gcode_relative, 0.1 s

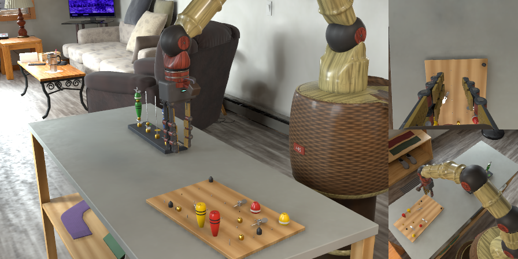R 683 122 165, -1 -1 -100, -97 -24 1, 38. Base. Camera 1148 1339 628, -37 -88 -31, -92 39 -3

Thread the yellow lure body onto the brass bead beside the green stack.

G91 G1 X3.3 Y22.3 Z-4.5
